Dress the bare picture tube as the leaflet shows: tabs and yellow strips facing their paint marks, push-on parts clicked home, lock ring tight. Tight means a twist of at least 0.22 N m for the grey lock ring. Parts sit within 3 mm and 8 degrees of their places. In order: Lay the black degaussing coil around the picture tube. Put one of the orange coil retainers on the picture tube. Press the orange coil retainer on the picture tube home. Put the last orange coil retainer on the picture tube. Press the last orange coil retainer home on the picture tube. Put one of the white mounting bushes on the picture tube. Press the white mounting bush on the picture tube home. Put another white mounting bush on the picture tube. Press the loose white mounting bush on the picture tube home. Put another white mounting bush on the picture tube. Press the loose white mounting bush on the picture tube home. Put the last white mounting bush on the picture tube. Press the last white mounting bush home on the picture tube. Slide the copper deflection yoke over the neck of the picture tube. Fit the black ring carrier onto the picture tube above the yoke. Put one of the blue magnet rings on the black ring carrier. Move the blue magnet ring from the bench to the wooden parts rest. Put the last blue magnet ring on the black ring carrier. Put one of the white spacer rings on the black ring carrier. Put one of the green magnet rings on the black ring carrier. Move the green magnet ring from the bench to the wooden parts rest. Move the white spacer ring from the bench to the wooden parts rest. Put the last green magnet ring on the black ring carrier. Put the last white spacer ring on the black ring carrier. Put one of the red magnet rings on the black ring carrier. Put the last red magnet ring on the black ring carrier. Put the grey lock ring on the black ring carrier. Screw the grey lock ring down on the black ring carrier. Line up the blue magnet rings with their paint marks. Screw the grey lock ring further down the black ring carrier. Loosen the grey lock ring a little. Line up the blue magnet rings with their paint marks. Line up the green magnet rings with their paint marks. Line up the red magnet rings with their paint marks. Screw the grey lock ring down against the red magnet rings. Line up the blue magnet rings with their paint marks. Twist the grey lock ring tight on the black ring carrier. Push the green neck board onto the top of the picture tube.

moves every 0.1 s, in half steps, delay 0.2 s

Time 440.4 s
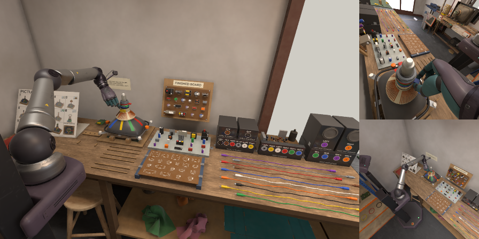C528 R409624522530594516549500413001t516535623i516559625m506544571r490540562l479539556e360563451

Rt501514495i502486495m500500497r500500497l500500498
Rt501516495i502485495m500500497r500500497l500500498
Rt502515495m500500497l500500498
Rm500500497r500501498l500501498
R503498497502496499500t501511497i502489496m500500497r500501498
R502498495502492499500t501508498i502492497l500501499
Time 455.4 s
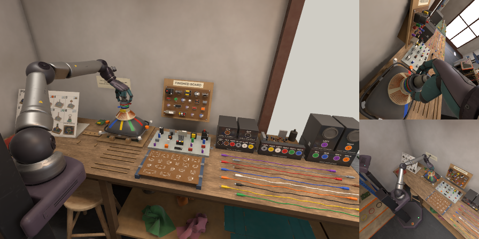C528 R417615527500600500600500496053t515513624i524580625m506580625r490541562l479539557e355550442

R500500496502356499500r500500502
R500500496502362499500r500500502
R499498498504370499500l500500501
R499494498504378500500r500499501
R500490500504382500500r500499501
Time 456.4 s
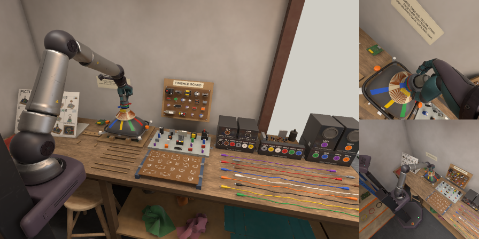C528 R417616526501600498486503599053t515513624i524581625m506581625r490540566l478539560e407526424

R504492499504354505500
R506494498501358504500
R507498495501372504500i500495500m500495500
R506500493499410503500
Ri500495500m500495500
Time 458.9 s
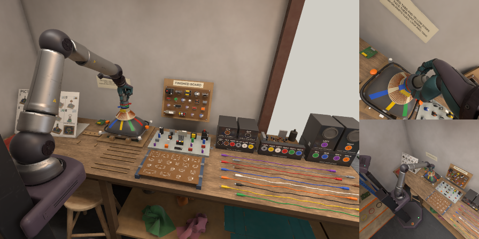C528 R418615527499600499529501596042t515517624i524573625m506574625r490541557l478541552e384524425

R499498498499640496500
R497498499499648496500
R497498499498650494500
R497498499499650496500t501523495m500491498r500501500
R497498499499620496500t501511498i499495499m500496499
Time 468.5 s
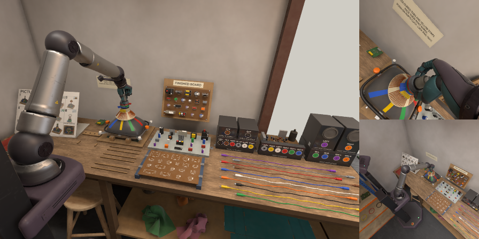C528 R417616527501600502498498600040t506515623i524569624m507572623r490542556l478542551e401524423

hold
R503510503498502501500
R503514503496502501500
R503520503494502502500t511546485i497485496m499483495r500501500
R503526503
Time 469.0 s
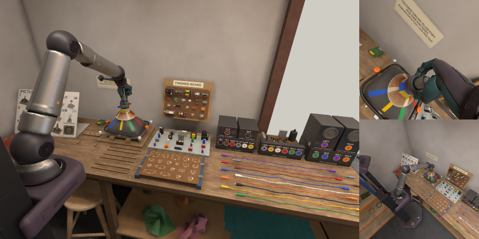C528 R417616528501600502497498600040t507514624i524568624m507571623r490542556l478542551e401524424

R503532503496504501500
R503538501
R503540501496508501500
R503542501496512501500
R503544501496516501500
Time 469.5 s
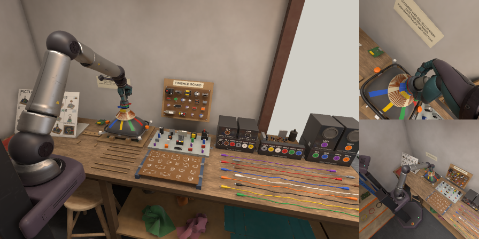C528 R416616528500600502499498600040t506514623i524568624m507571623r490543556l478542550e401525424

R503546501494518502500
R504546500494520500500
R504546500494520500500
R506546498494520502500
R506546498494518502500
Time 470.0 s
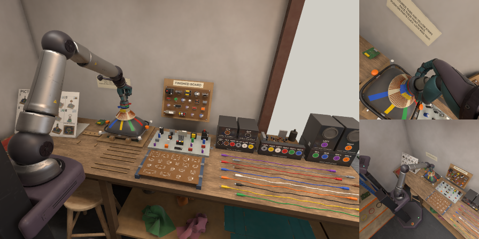C528 R416616528501600502509498600039t502513623i524566623m507570622r490543556l478542550e395524425

R506546498494514502500
hold
R506546498494506502500
hold
hold
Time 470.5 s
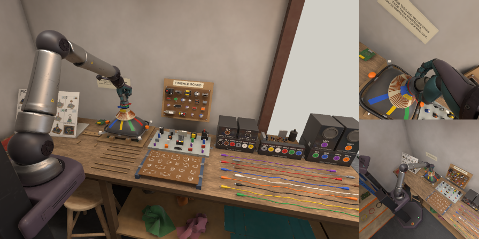C528 R416616528501600502517497599039t500514622i524565623m507570622r490543556l478542550e392524426

hold
R507534497
R507524497
R507512497
R506504500t513536493i498491498m499488498
R506500500t504513499i499496499m500495499
R506500500t499498500i500501500m500500499
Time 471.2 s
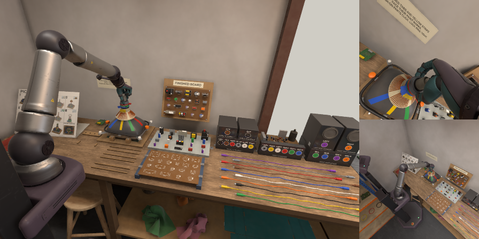C528 R416616528500600501517499599039t500514622i524566624m507570622r490543556l478542550e391524425

Rt500497500i500503500m500503500
Rt500496499i500505500m500505500
Rt508496501i500512501m500510502r500498503l500498504
Rt513499501m500507502r500498506l500499503
Rt512502502i499508501r500499504l501498506
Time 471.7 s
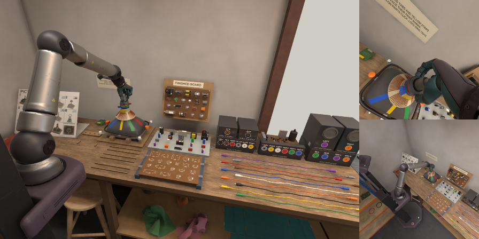C528 R417616529500600500518500598047t500509622i524570624m507574623r490543556l478542551e391524426

Rt507504501i499503501m499501501r500500502l501499503
Rt504504501i500503501m499502501r500500502l500500502
Rt504504501l500500502
Rt504504501i500501500r500500502
Rt503505500r500500502
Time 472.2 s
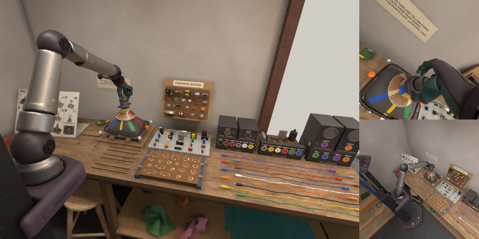C528 R417616528500600500518500598057t514509624i524581626m506581625r490541562l478540557e391524425

R501498497t503505500r500500502l500500502
R502488499r500500502
R500476500t502505500
R500452500r500499501l501500501
R501434497t500498500i500507500m500507500r500499501
R502432495500492500500t499491500i500511500m500511500
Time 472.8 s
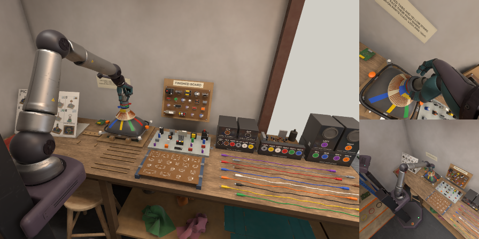C528 R417613528500600500518500598054t517512625i524581625m506582625r490541565l478539559e391523424

R503444490500482500500t498489500
R505456490500476500500t498492500
R505460490500474500500
R503468490500478500500
R503474490500482500500
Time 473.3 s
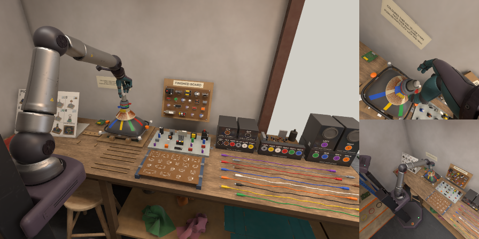C528 R417602527500600500508500600075t515502625i524592626m506592625r490540566l479539560e394521420

R502482493
hold
hold
hold
hold
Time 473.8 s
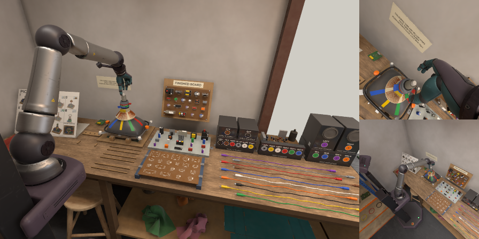C528 R417599526500600500500500600076t515501625i524592626m506592625r490540566l479539560e396520418

R501500497500510500500t500509500i500496500m500495500
R501500497500522500500
R499502498500540500500i500496500m500495500
R499502498500554500500t500502500i500496500m500495500
R499502498502568499500t500501500i500496500m500495500
R501502497502576499500i500495500
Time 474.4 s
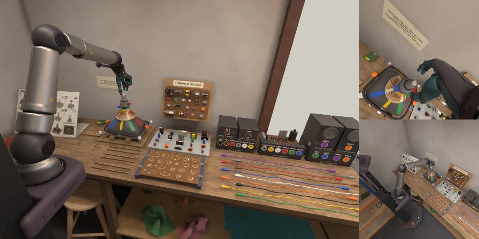C528 R417599526500600499517501599062t515510625i524587626m506587625r490540566l479539560e390520419

R501500497502576499500t501509499i500496500m500496499r500500499l500500499
R502498499502572499500t500501500i500498500m500499500r499500500
R502498499501560497500t501511499i500494500m500494500r500500499
R502498499501548497500t500496500i500501500m500501501r500500501
R501498497499530498500i500501500
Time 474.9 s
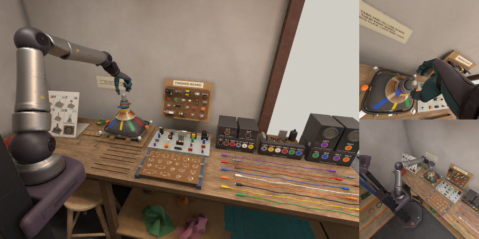C528 R417600526500600500561500579051t515515625i524581626m506581625r490540565l479539559e373523423

R501498497500516500500l500500501
Ri500501500
hold
R501500497
hold
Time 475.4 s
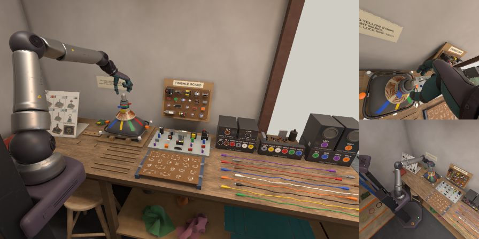C528 R417600527500600500571500570056t515511624i524583626m506582626r490540566l479539560e369525425

hold
hold
R503500497
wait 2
R503520497
R503540497
R503556497
R503558497
R501550497
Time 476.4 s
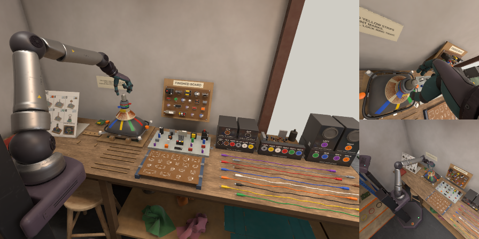C528 R418604526500600500571500570056t515511624i524583626m506582626r490540566l479539560e369527426

R501540497
R501530497
R501522497t500506500i500494500m500495500
R503516497i500490500
R503512497i500495500m500494500
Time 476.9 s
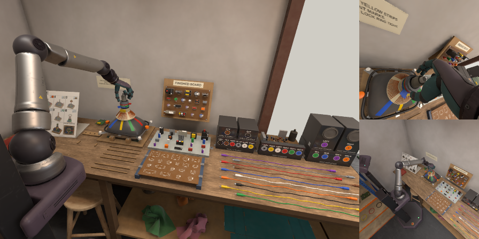C528 R418613526500600500571500570056t515511624i524582626m506582626r490540566l479539560e368529429

Rt500504500i500495500m500494500
R501504497i500497499m500498499
Rt500512498i499493499m500495498r500500498l500500498
Rt501520496i499489498m500492497r500500497
Rt501523495i499488498m500491497l501500497
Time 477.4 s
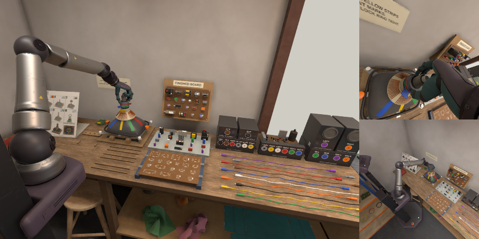C528 R418615526500600500571500570044t515516625i524575625m506575625r490540566l479539560e368529429

Rt501524495i499487498m500489498r500500497
Rt502528493i498484497m500487497r500500497l501501497
R503506497t503540487i497478495m500481494r500500497
R501512497t504541485i497478494r500500497l500500498
R501518497t504543485i497477494m499480493r500500497l500500498
R503524497t504543484l500500498
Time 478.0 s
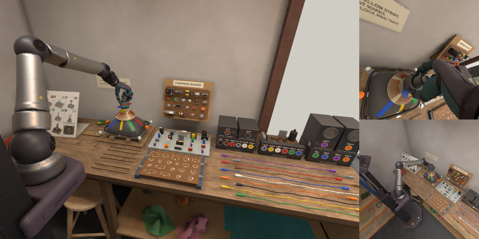C528 R418615526500600500571500570041t516517624i524574625m506574625r490540561l479540555e368529429

R503528497
R503534497r500501498l500501498
R503536497
R503538497
R502538495r499501499l500501499
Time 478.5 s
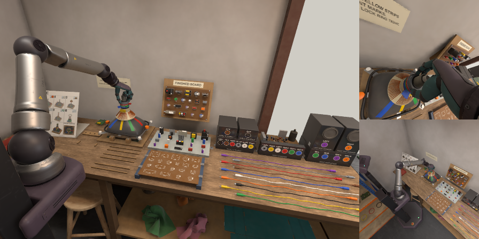C528 R417615527500600502571499570040t515517624i523573625m505573624r490540558l479541552e368530430

R502540495
hold
R502540495r500502499
R502542495
hold
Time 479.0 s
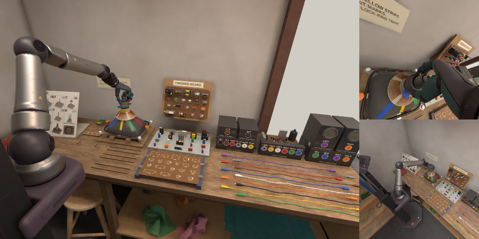C528 R418616527501600502571498570040t516516624i523572625m505572623r490543556l478542551e368530430

R502542493
R502544493
R502544493494498502500
R502544493494494502500
R502544493494490502500
R502544493494484500500
R500544496494474500500
R500544496494464500500
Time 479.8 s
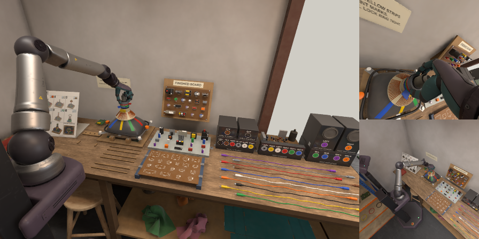C528 R418616527501600503568498574040t518516624i523572625m505572623r490543556l478542551e370529430

R500544496494456502500
R500544494496452501500
R498546494496448500500
R496546495496446500500
R496546495494446500500
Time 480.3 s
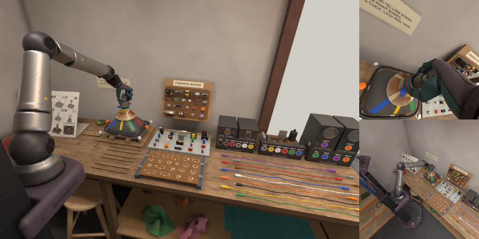C528 R418616527500600503546498589039t524516624i522572625m504570622r490543556l478542551e382525426

R498546494494446500500
R498546494494446500500
R498546494494448500500
R497546493496448500500
R497548493496448500500
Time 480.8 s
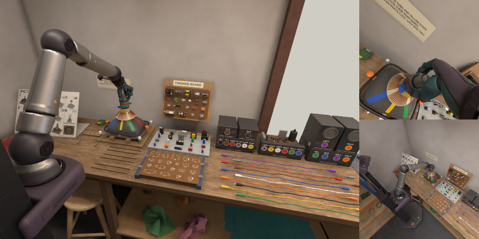C528 R418616527500600502512498599039t523516624i522572625m504570623r490543556l478542551e401524423

R497548493496446500500
R498548494494448500500
R500548494494462500500
hold
hold
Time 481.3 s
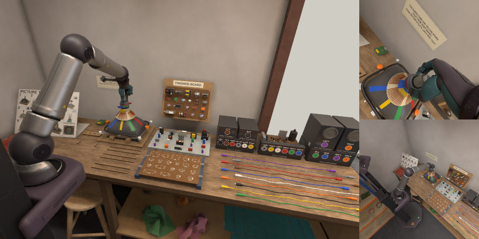C528 R418616527500600502480498598039t523516624i522572625m504570623r490543556l478542551e415527422

hold
hold
hold
R500546494493492498500
R500546494491486499500
R500546494489474500500
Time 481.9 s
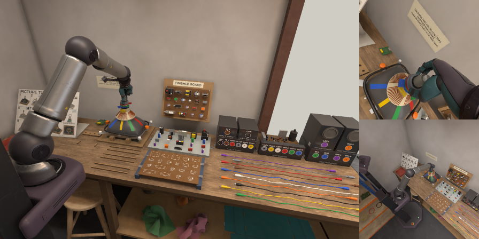C528 R418616527500600502476498597039t523517624i523572625m504570623r490543556l478542551e417528422

R500546494489464500500
R499548492491454499500
R501548491493450498500
R501548491494456500500
hold
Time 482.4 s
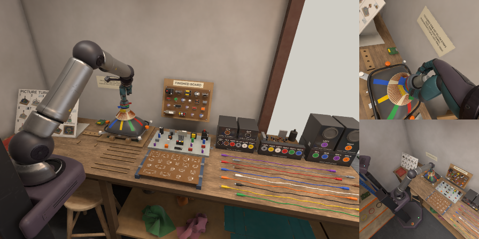C528 R417616527500600501455499589040t522516624i522572625m504570623r490543556l478542551e423533423

R503548492493484498500
hold
hold
hold
R502536493493498498500
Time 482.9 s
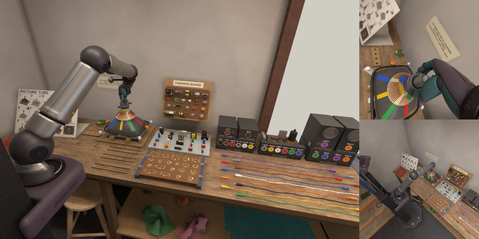C528 R417616527500600501444499583040t522516624i523572625m504570623r490543556l478542551e426535424

R502524493
R502512493
R502502493t498534490i499484496m501488497
R502498493t499512498i500494499m500495499
R502498495t501499500i500501500m500500499
Rt501497500i499503500m500502500
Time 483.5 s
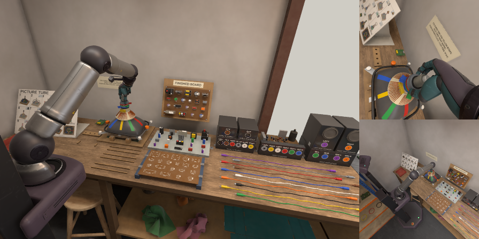C528 R417616527499600499444500583040t521516624i523572625m505571623r490543556l478542551e426535424

R502498493t501495500i499504500m500504500
Rt497494500i500507500m501508502r500498504l500498504
Rt495497500i501507500m502510502r500499504l500499503
Rt495501500i501504500r500498507l501498506
Rt496502500i501500500m501501501l500500503
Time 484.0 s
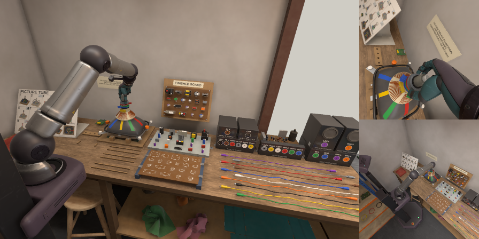C528 R418616526500600498443502582053t520510624i522579625m505578624r490542558l478541553e426535424

Rt498502500r500500504l500500503
Rr500500502l500500502
Rr500500502
R498498501
Rr500500502l501500501
hold
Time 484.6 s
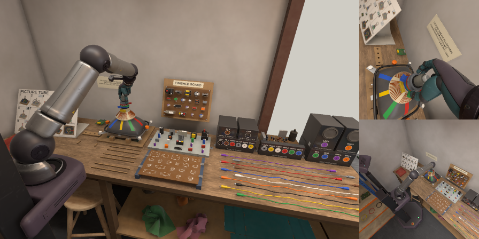C528 R418615526500600498443502582054t516512624i524581625m506581625r490541565l478540558e426535424

R499500498l500499501
Rl500499501
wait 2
Ri500501500m500501500
R499502498
R499500498
R499498498
R499492498
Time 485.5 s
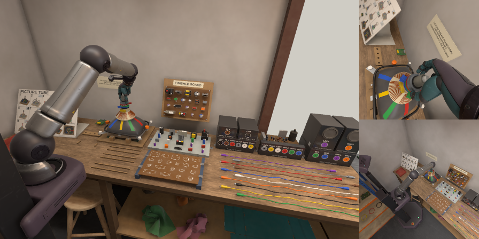C528 R417616527500600498443502582054t516512624i524582625m506582625r490541566l479539560e426535424

R501482497
R500470496
R500458496
R499446498
R499440498
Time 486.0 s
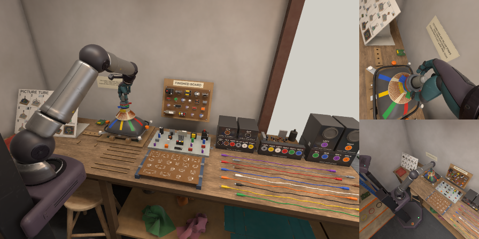C528 R417612527500600498443502582055t516512624i524582625m506582625r490541566l479539560e425534423

R499454498
hold
R499488498
hold
hold
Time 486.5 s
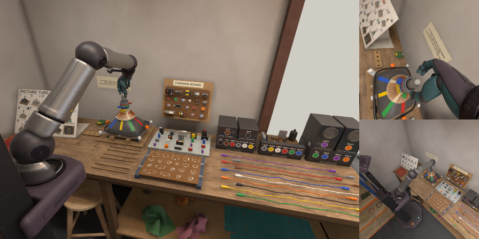C528 R417604527500600498443502582055t516512624i524582625m506582625r490541566l479539560e423532422

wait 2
Rt499497500i499504501m500495498
Rt500490501i497512501m499482489
Rt500482500i494519500m499468472
Rt500480499i494519498m500468460
Rt500485498i495511497m501481462
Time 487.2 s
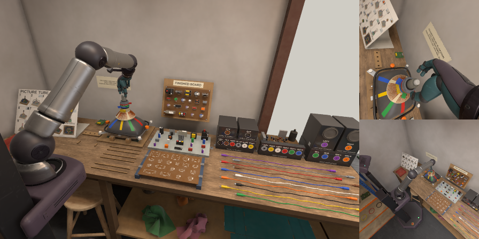C528 R417604527500600498443502582059t515506625i522590626m505569619r490541566l479539560e423532422

Ri497504498
hold
Rm500500497
R501498497500502500500t500505501i500495500
R504496499500510500500t500516501i500489500
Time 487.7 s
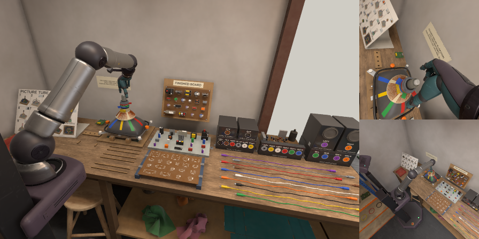C528 R417604527500600498443502582069t515488623i515601625m506544575r490541566l479539560e423532422

R507494497499522503500t500516501
R509490496499540503500t500513500
R513488495499554503500t500512500i500492499
R515484494499568503500t500514500i500488500
R517484494500576504500t500513500i500487500
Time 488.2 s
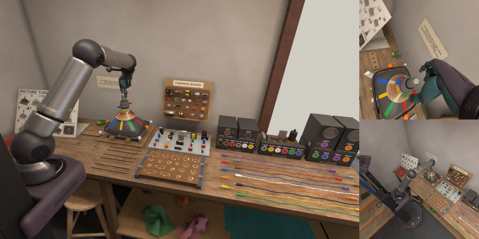C528 R419603527498600497459502591044t515507624i516588625m506544574r490541566l479539560e420528420

R515486490500582504500t500510500i500488500
R516488487502584506500t500509500i500489500
R515490483502584506500t500501500i500496500
R514490480504584505500t501515496i501483496m500500498r500500498l500501498
R510494477503586503500t500501499i500497499m501500500r500499500l501500500
